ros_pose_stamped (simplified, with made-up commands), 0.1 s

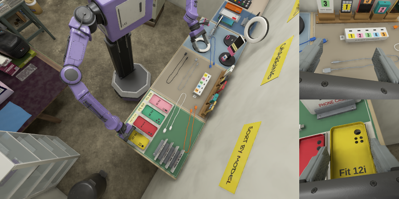R 662 -419 44, 78 25 -58, 26 -96 -7, 77. L 486 330 215, 82 0 -58, 0 -100 0, 92. Base. Camera 716 -419 978, -21 25 -95, 66 75 5
right_pose: {position: {x: 0.6620, y: -0.4187, z: 0.0436}, orientation: {x: -0.882, y: -0.099, z: -0.451, w: 0.090}}
right_gripper: {position: 0.0770}
left_pose: {position: {x: 0.4859, y: 0.3302, z: 0.2148}, orientation: {x: 0.888, y: -0.001, z: 0.460, w: 0.002}}
left_gripper: {position: 0.0924}
base: {forward: 0.0000, left: 0.0000, turn_left: 0.000}

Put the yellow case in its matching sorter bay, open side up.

right_pose: {position: {x: 0.6622, y: -0.4188, z: 0.0422}, orientation: {x: -0.882, y: -0.099, z: -0.451, w: 0.090}}
right_gripper: {position: 0.0732}
left_pose: {position: {x: 0.4860, y: 0.3307, z: 0.2147}, orientation: {x: 0.888, y: -0.001, z: 0.461, w: 0.002}}
